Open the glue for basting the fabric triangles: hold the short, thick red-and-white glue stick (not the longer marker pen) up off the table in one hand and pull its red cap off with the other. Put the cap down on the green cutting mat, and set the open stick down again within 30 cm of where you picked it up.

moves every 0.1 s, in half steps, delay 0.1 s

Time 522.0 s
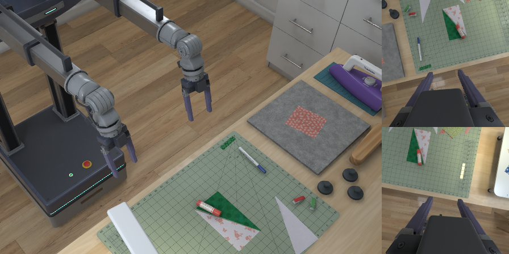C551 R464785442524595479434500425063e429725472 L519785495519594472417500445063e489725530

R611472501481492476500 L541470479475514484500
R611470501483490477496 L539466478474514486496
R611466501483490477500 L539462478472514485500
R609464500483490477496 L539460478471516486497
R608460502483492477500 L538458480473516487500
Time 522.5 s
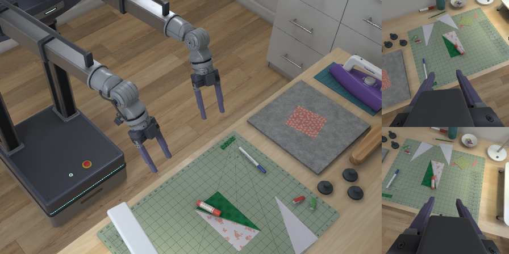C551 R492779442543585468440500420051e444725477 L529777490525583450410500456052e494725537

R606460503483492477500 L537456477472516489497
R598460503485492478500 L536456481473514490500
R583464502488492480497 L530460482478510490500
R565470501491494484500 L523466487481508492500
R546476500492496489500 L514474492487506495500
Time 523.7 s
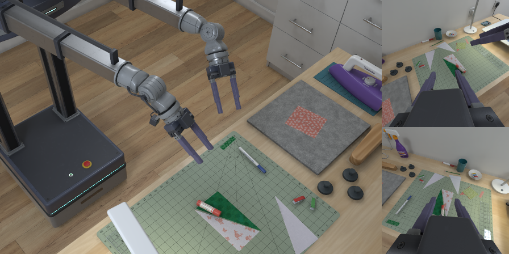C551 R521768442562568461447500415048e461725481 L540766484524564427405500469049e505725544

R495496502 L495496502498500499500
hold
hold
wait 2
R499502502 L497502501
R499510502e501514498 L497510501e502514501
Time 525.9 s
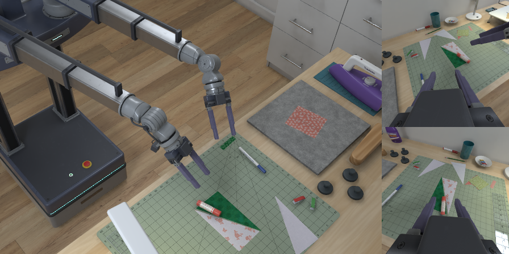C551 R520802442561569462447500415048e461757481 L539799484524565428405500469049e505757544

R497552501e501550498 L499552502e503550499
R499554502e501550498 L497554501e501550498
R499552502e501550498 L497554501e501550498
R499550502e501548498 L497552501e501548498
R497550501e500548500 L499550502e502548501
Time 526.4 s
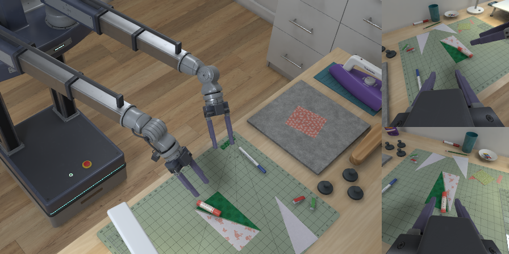C551 R520814443561569462447500415048e461769481 L539812484524565428405500469049e505769544

R497554501e501550498 L499552502e503550499
R497552501e501550498 L497552501e501550498
R500546500e498550499 L497548501e500550500
R499536502e495546502 L497538501e498546504
R497524501e497532501 L499524502e501532503
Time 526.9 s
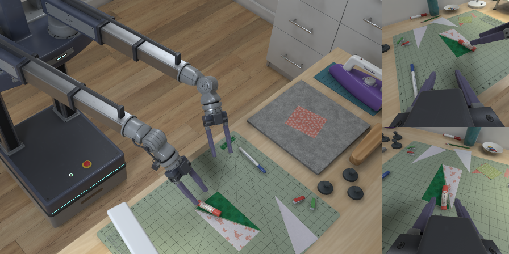C551 R520826442562569461447500415048e461782481 L539824484524565428405500469049e504782544

R497510501e497516501 L499510502e502516501
hold
hold
R499498502
R503504499503500504500
R509512496505500507496
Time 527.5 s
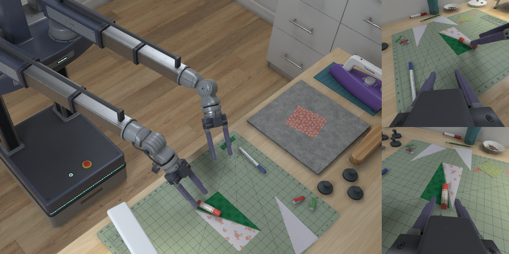C551 R520829442562568461447500415048e460786481 L540826484524564427405500469049e504786545

R516518491508498511500
R519522490510498515495
R517522489508500514500
R514518492507500513497
R510512494506500510500
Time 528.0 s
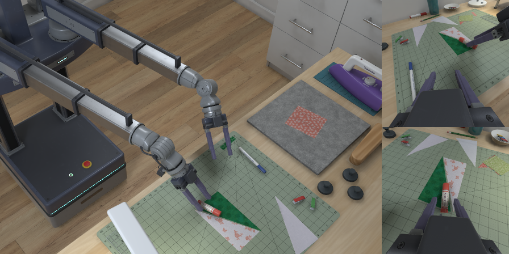C551 R524834440556576466447500415043e468786476 L540827484524564427405500469049e504786545

R506506497
R503502499503500504500
R500498500
hold
R497496501500500500460
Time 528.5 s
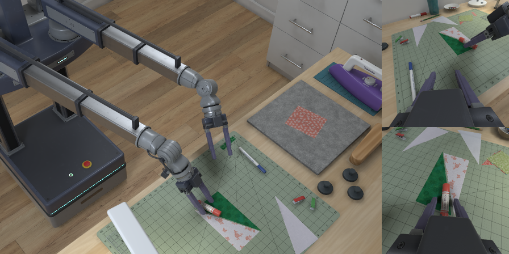C551 R526836439552579468447500415042e473786474 L540827484524564427405500469049e504786545

R497496501500500500460
R497496501500500500460
R500496500500500500463
hold
hold
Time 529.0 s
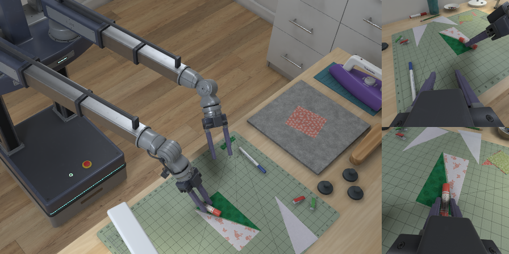C551 R526836439552579468447500415019e473786474 L540827484524564427405500469049e504786545

hold
R497496501
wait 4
R499496502
hold
hold
R499490502 L498492499
R499478502e500482500 L498480499e501482498
R497460501e497466501 L497462501e500466500
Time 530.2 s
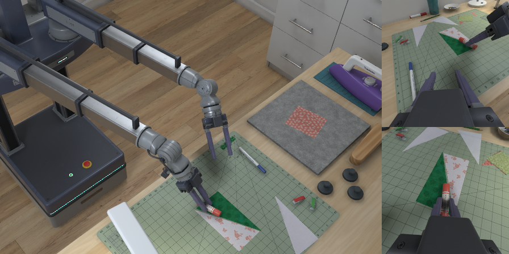C551 R526836439552579468447500415018e473786474 L540826484524564427405500469049e504786545

R497444501e496454500 L497446501e498454504
R497436501e495450502 L497438501e500450504
R497438501500500500500e496450503 L499440502e501450503
R498448499e501452498 L499450502e501452498
R498466499e504466497 L499466502e502466496
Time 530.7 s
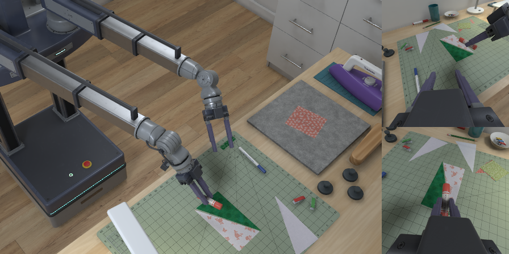C551 R526824439553579467447500415018e472775474 L540814484524563426405500469049e504775545

hold
R499496502
hold
hold
L497496501
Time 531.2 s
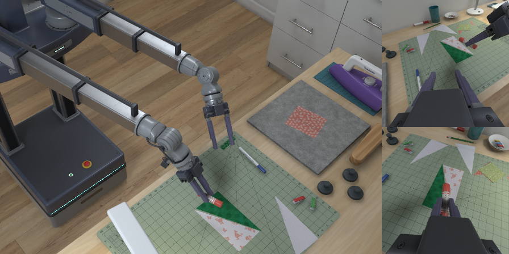C551 R526821439552579468447500415018e473771474 L540812484524564427405500469049e504771545

R497496501500498500500 L496496500500502500500
R494496503497492501500 L492498493504508497500
R486496504494482503500 L487502486506518494500
R481496506491474504500 L483504477507528492500
R479496505489466503500 L479506472507534490497
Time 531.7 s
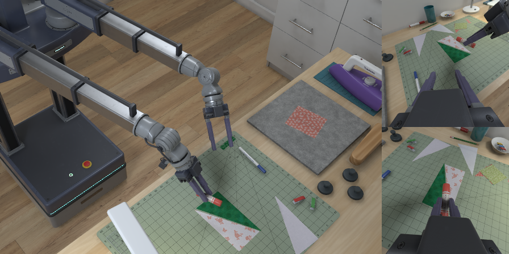C551 R525821440553579470454497411018e471771473 L538812482520565427403503476049e505771544

R478494506488464505500 L475506471508536489500
R477494505486462504500 L475506471508536486500
R477494508486462504500 L475504471508536486500
R477494508487462502500 L475506471505536487500
R477494508487464500500 L476504469505536487500
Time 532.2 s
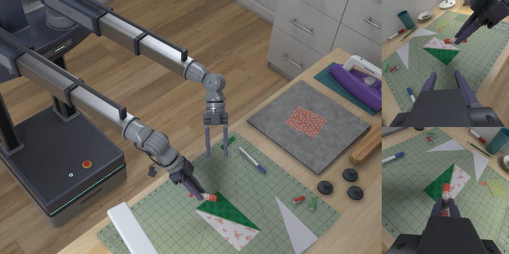C551 R520821441558579479484486402018e464771470 L533814475505569428401514506046e510771537

R476492507487464500500 L476504469503538486500
R477492508487464500500 L477502471503538486500
R477492508487462500500 L475502471501538485500
R476490507488462498500 L475502471501536485500
R476490507486462497500 L473500470500536484500
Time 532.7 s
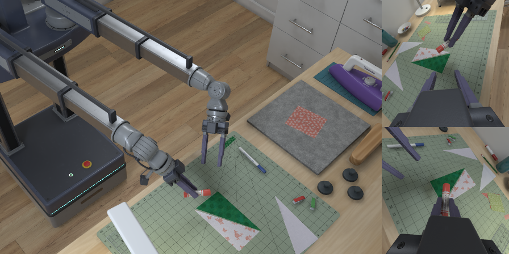C551 R515820443563577489514475404018e456771466 L528816467491571430410525537046e514771528

R477490508487464495500 L475500471499536486500
R477490508487464495500 L475498471499536486500
R477488505488462496500 L478498470497536485500
R477488508489462494500 L478496470497536485500
R480488507489468494500 L478496474496532486500
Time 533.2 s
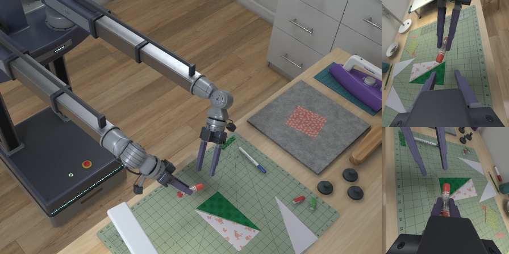C551 R509818444567574502541464416018e449771461 L522817459479572434430536561046e516771518

R483490507491474495500 L482496479497526489497
R486492504493480496500 L485496485497518494497
R491492504495486497500 L491496491497512496497
L494496494499508497497
R496496503500498500500
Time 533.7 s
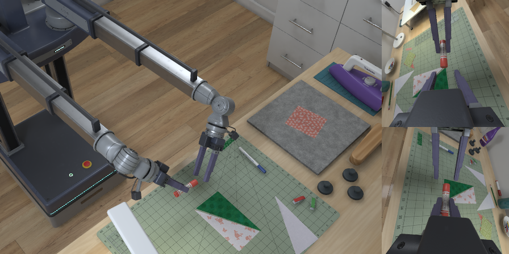C551 R506817445569572510555458428018e445771457 L519817455473572437444542572043e517771512

R497496501
hold
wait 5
L501496503
hold
hold
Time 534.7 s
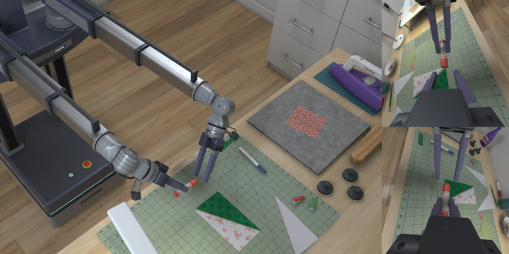C551 R506817445569572510555458428018e445771456 L519817455472572437445542572043e517771511

hold
L489496494
L480494487500500500496
L474494481
L473494483500500500495
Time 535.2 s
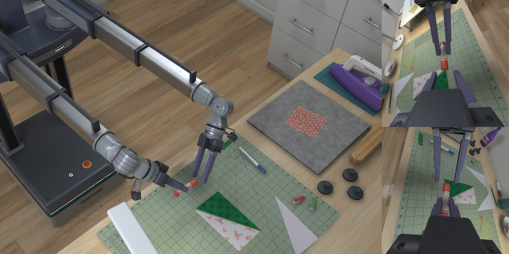C551 R506816445569572510555458428018e445771456 L517817453472572437445542572043e516771511

L478496486
L482496490
hold
hold
hold
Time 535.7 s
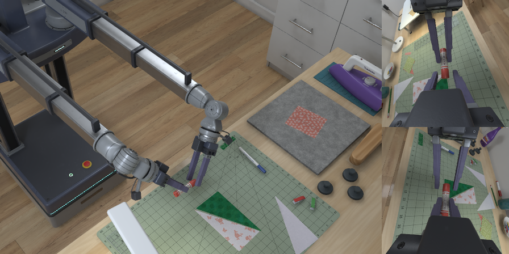C551 R506816445569572510555458428018e445771457 L513817450472572437445542572038e512771508

L500496500499500502462
hold
hold
L497498501498500499500
hold
hold
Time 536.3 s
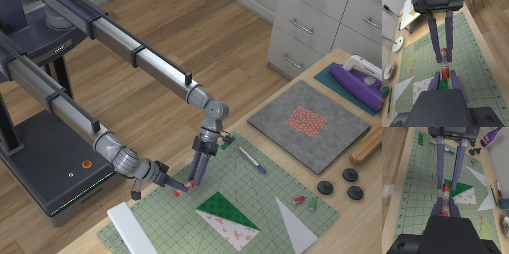C551 R506816445569572510555458428018e445771456 L513816450472572437445542572021e513771507

hold
hold
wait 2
L505496507
L513496514
L524498520
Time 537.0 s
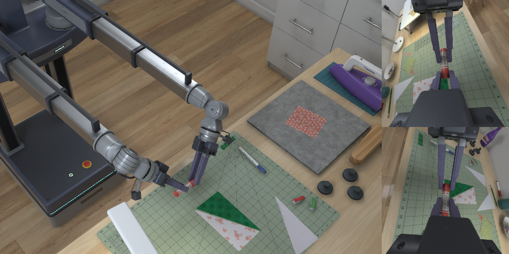C551 R506816446569572510555458428018e445771457 L513816450472572437445542572019e512771508

L533498527
L544500533
L551500539
L536498531
L534498530500498500500
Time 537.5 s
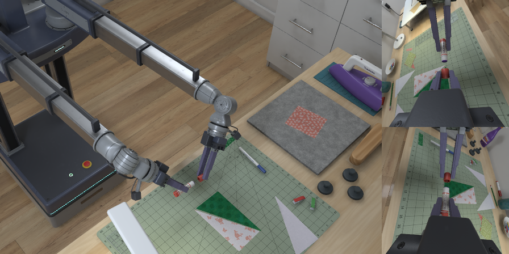C551 R506816445569572510555458428018e445771456 L521816456472572436445542572019e519771512

R496498500504504500500 L530500528504488505500
R492500498508510502500 L522502526508476511500
R488502493513516505500 L515502522509468516500
R485502494518520505500 L508502515509466516500
R483502493519522506500 L503500511509464516500
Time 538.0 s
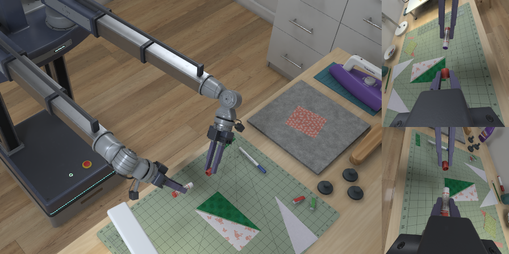C551 R505817444568573510550464421018e444771456 L527817462477573436431534564019e523771518

R483500493520522504500 L501500510507464517500
R483498493520522504500 L503498511506464519500
R483498493520522502500 L503498511504466518500
R483496493520522502500 L503496511504466518500
R483496493520524502500 L503494511501466519500
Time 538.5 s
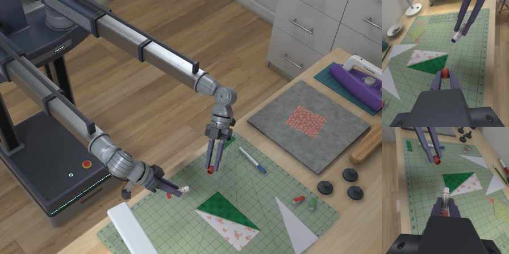C551 R501818442567574510535480408018e442771455 L528818465485574434411519542019e519771522

R485492494520524502500 L503492511501464519500
R485494494519522499500 L502494513499466518500
R485492494517518498500 L501494510500470516500
R487492495514516499500 L501494507500474513500
R490492497512512499500 L502492505500480509500
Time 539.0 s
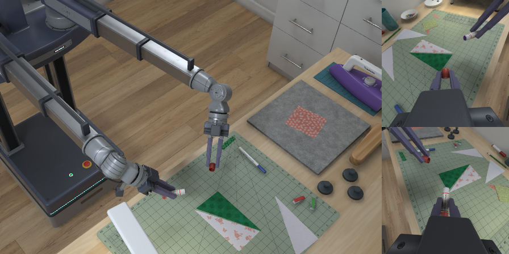C551 R497817441568572509518496402018e438771453 L529817467492573432401504515019e515771526

R494494499507510499500 L499494506499486506500
hold
L499496502499498502500
hold
hold
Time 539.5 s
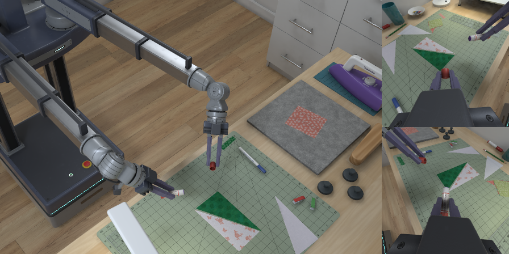C551 R497816440569572508512500401018e436771453 L530816468495572431400500507019e513771527

hold
R497500501 L497500501
R497514501e501518498 L497514501e500518500
R497532501e501534498 L497532501e500534500
R499548502e503546499 L499548502e499546497
R499556502e505550498 L499556502e500550496
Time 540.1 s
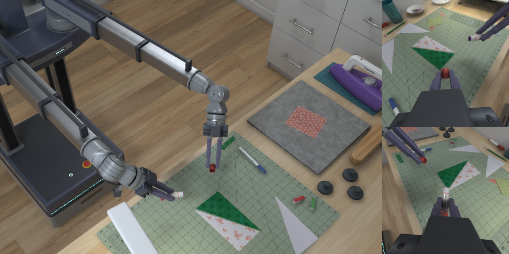C551 R496821440569572508512500401018e436774453 L529821468495572431400500507019e513774527

R499554502e505550498 L499554502e500550496
R499544502e499550497 L497544501e499550502
R497528501e496534498 L499528502e500534504
R497510501 L499510502
hold
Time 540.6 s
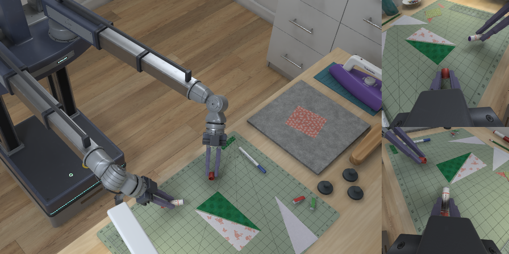C551 R496832440569572508512500401018e436786453 L530832468495572431400500507019e513786527

hold
L497504496505500498500
L498514492512500499500
L498518487514500499500
L499516490514500499500
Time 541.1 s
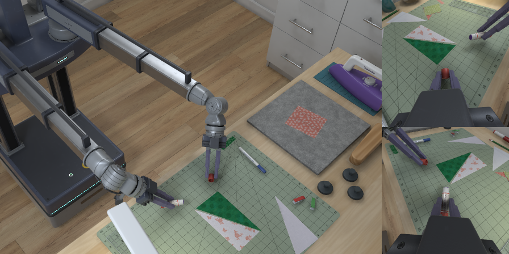C551 R496831440569572508512500401018e436786453 L529833466495575434400500507019e513786525

L498512492510500499500
L496506495507500499533
L496502498
hold
hold
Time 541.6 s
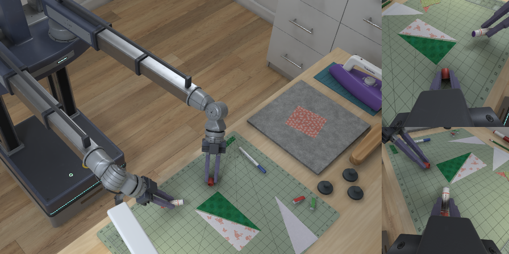C551 R497831440569572508512500401018e436786453 L529836465496579439400500507020e513786520

L499496502500500500500
hold
hold
hold
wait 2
R504504502500500504500 L501490507496500500500
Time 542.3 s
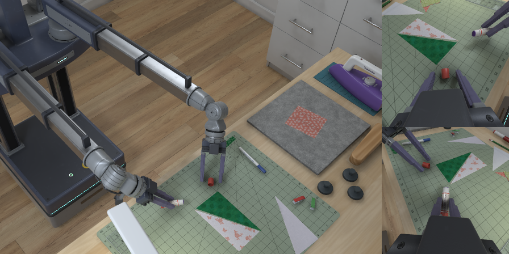C551 R496831440569572508512500401018e436786453 L529836465495579439400500507052e513786520

R508514502499500511500 L500480516488500501500
R512518502499500515500 L501472523483500502500
R510516503499500515500 L500468525481500501500
R508512502499500511500 L500468525481500501500
R505508503498500508534 L500472521484500500500
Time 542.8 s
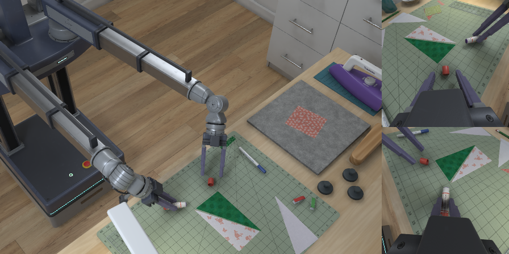C551 R499835440562578508512500401018e441786453 L530832469495572431400500507052e514786527

L498480512
L499490506496500500500
hold
hold
hold
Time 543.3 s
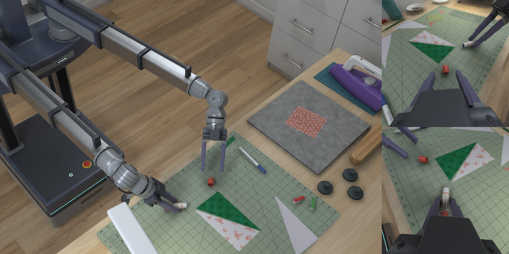C551 R499836441560580507512500401031e444786454 L530829471495568427400500507052e513786532

hold
hold
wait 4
L496496498
hold
hold
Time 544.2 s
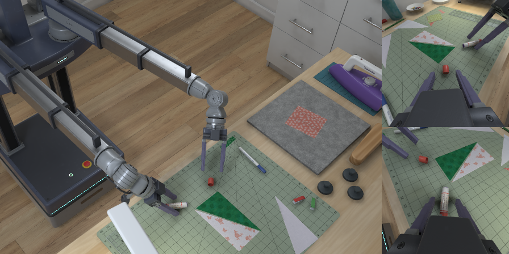C551 R499836441560580507512500401052e444786454 L530829471495568427400500507052e513786532

hold
hold
R499488502e501492498 L499488502e500492500
R499474502e501476498 L499474502e500476500
R499456502e498462499 L499456502e501462503
R499440502e496452498 L498440504e500452504
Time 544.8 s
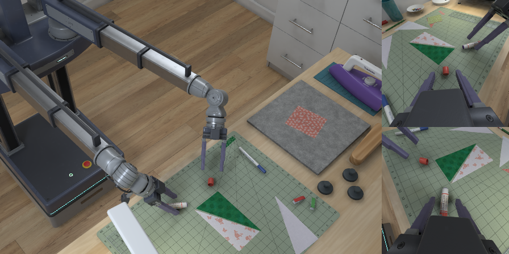C551 R500834441560580507512500401052e444785454 L530826471495568427400500507052e513785532

R497432501e494450499 L498432504e501450507
R497436501e494450499 L497436501e500450504
R497438501e496452498 L498440499e500452500
R499440502e500452500 L498442499e500452500
R499440502e500450500 L499442502e502450501
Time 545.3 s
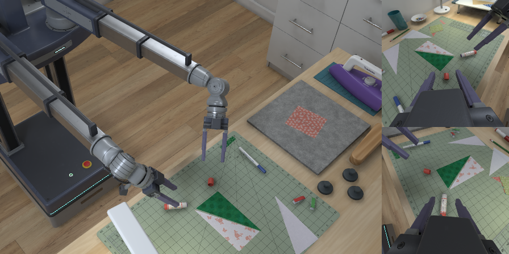C551 R499820440562578508512500401052e443772454 L530813471495567426400500507052e513772533

R499444502e503452499 L499446502e500452500
R499456502e509454500 L499456502e500454496
R499474502e507472499 L497474501e500472496
hold
hold
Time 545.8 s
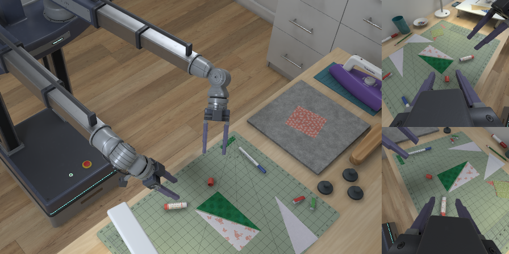C551 R500811441560580507512500401052e444761454 L530804471495568427400500507052e513761532

hold
hold
R497496501
hold
hold
hold
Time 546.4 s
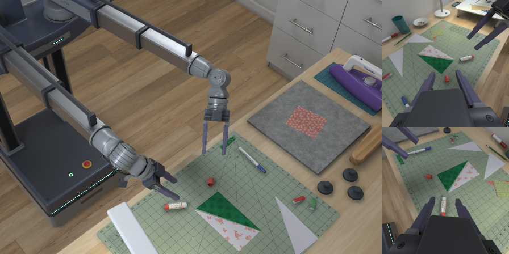C551 R500811440560580507512500401052e444761454 L530804471495568427400500507052e513761532

hold
hold
hold
hold
hold
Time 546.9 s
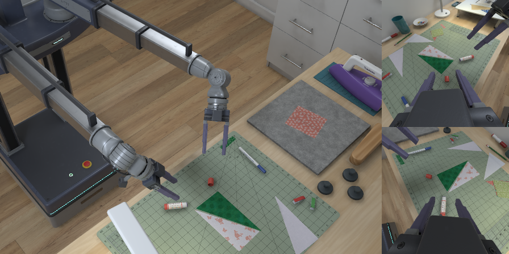C551 R499811440560580507512500401052e444761454 L530804471495568427400500507052e513761532

hold
hold
hold
hold
hold
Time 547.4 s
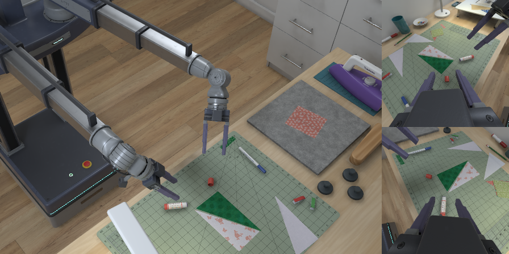C551 R499811440560580507512500401052e444761454 L530804471495568427400500507052e513761532

done
